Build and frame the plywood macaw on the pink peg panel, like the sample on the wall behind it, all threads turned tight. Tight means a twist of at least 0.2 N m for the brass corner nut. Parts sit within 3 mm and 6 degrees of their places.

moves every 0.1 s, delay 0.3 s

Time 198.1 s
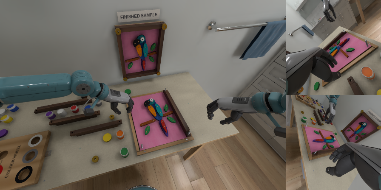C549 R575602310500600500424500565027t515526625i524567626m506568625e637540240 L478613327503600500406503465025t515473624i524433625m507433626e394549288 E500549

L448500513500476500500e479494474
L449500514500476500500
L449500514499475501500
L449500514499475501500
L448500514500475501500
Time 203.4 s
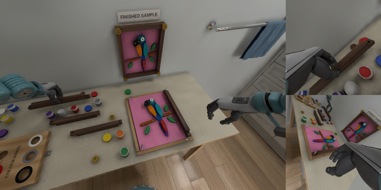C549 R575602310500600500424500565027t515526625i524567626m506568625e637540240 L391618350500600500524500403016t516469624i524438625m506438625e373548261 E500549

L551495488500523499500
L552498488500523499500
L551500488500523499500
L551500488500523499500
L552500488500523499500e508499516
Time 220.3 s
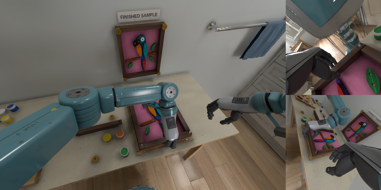C549 R575602310500600500424500565027t515526625i524567626m506568625e637540240 L527627299503600500475501597019t514472625i523437625m506437626e460565298 E500549

hold
L500499500
L500494500
L499486501
L494476502
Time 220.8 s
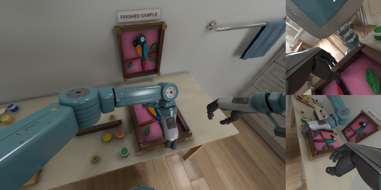C549 R575602310500600500424500565027t515526625i524567626m506568625e637540240 L527627299503600500475501597025t515473625i523433625m506433626e460565298 E500549

L487469503500499501500
L472474506e470485510
L458483508e458488509
L450492510
L448497511
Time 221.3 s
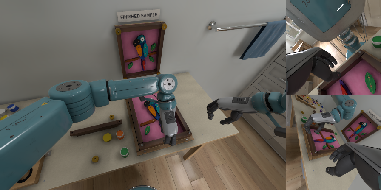C549 R575602310500600500424500565027t515526625i524567626m506568625e637540240 L523616300502600500475500597025t515473625i523433625m506433626e456562300 E500549

L449499511500500501500
L449500511e458496495
L449501510e459494493
L448500511
L448500511500500501500
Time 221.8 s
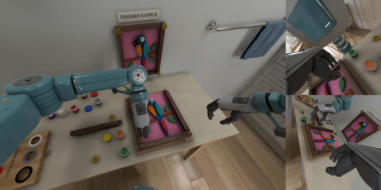C549 R575602310500600500424500565027t515526625i524567626m506568625e637540240 L497613305502600501474500597025t515473625i523433625m506433626e432558302 E500549

L449500511
L449501510
L449502510e471493487
L450506510
L454511510500499501500
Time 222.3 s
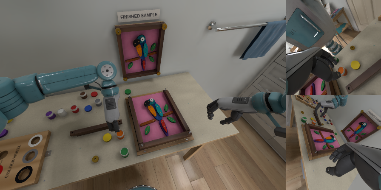C549 R575602310499600500424499565027t515526625i524567626m506568625e637540240 L469613311501600501474500597025t515473625i523433625m506433626e411556297 E500549

L467517507
L482518504
L493513502
hold
hold
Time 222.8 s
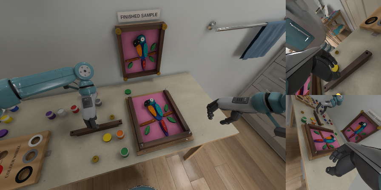C549 R575602310500600500424500565027t515526625i524567626m506568625e637540240 L447619315501600500473500596025t515473625i523433625m506433626e399556290 E500549

hold
hold
hold
L501499500
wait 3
L500512500t500502500i500498500m500497500
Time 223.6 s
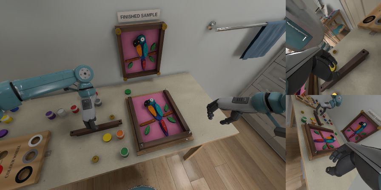C549 R575602310500600500424500565027t515526625i524567626m506568625e637540240 L446621316500600500473500596025t515473625i523433625m506433626e399557290 E500549

L499522499
L499523498t500502500
L500517499
L500512500
L500507500
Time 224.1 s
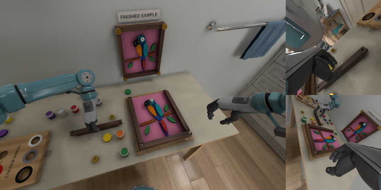C549 R575602310500600500424500565027t515526625i524567626m506568625e637540240 L446627315500600500473500596028t515475625i524432625m506431626e400559289 E500549

L500503500
hold
hold
Lt500496500i500503500m500504499
Lt500494500i500505500m500506499
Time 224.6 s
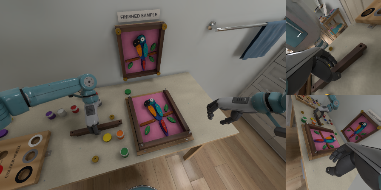C549 R575602310500600500424500565027t515526625i524567626m506568625e637540240 L446631315500600500473500596029t515475625i524431625m506430626e401562289 E500549

Lt500494500i500505500
Lt500495500i500505500m500505500
Lt500499499i500501500m501500500
Lt501495498i500502499m500502499
Lt501491498i500503499m500503499
L500499500t501492498e501496502
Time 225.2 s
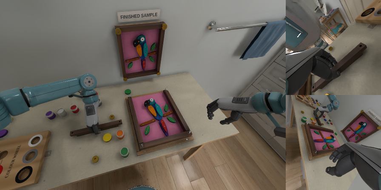C549 R575602310500600500424500565027t515526625i524567626m506568625e637540240 L446631315500600500473500596018t515470625i524437626m506437625e401562289 E500549

L500496500i499504499m500503499
L500491500t500493498i499505498m500504498
L500487500
L500481500i500505499
L500477500
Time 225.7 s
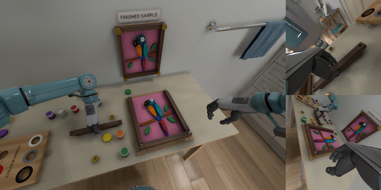C549 R575602310500600500424500565027t515526625i524567626m506568625e637540240 L446630316500600500473500596016t515468624i524437625m506437625e401561290 E500549

L500484500
L500494500
hold
hold
L503487502499496500500
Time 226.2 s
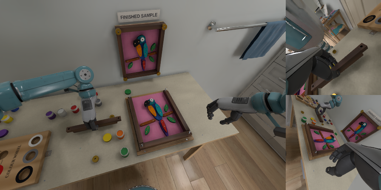C549 R575602310500600500424500565027t515526625i524567626m506568625e637540240 L446622316500600501473499596016t515468624i524438625m507437625e399557290 E500549

L507476506499491500500
L514474512500481500500
L520482516500471501500e500492502
L523490519500466500500e500495502
L523496520500466500500
L523499520500466500500t502492498i499504499
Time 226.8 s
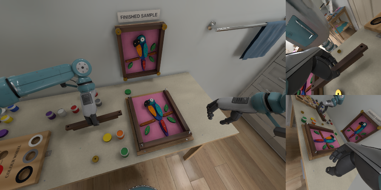C549 R575602310500600500424500565027t515526625i524567626m506568625e637540240 L449614318500600500460500592016t515468624i524438625m507437625e398555290 E500549

L524500519500465500500
L524501519500465499500
L524501519500466499500e498499499
L524500520501466500500
L524500519501466500500
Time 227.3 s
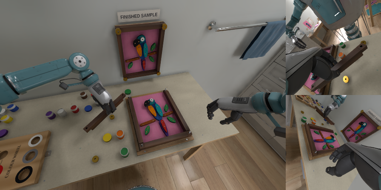C549 R575602310500600500424500565027t515526625i524567626m506568625e637540240 L462611328499600499414500551016t516468624i524437625m507437625e399554290 E500549

L524500519501465500500
L523500519500465500500
L524500519501466499500e509490508
L524500519501466499500
L524500519501465500500
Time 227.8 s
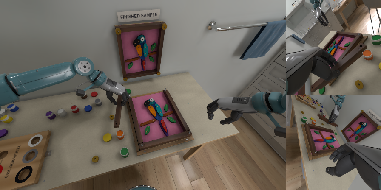C549 R575602310500600500424500565027t515526625i524567626m506568625e637540240 L474612338500600499400500490016t516468624i524437625m507437625e399553291 E500549

L524501519501465500500
L524500520501465500500
L524500520501465500500
L524500520501465501500
L524501519501465501500
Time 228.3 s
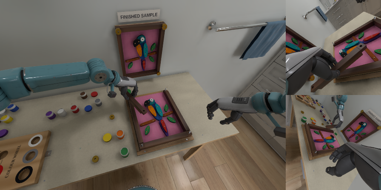C549 R575602310500600500424500565027t515526625i524567626m506568625e637540240 L487612349501600499425500433016t516468624i524437625m507437625e407550296 E500549

L524500520501465501500
L523501520501466501500e554503508
L523504519501466501500e559502504
L522507518501468501500
L516513512501476501500
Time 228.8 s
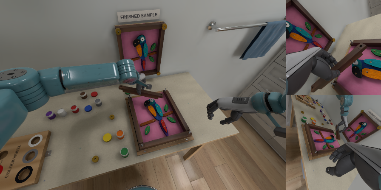C549 R575602310500600500424500565027t515526625i524567626m506568625e637540240 L499612359501600500479500402016t516468624i524437625m507437625e428554303 E500549

L509517507501486501500
L503515503501494501500
L501508501
L500504500
hold
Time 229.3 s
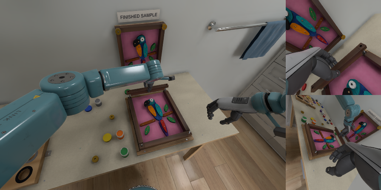C549 R575602310500600500424500565027t515526625i524567626m506568625e637540240 L509617367500600500526500403016t516468624i524437625m507437624e454557302 E500549

hold
hold
L499499501500501499500
L499499501501503498500t500493498
L499502501501502498500
L500505501
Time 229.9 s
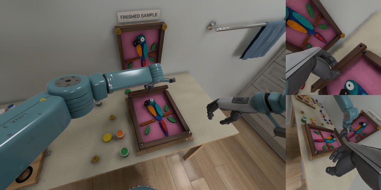C549 R575602310500600500424500565027t515526625i524567626m506568625e637540240 L509620367500600501527501404016t516468624i524437625m507437624e456558301 E500549

L500507500
L500507500
L500505500
L500503500
hold
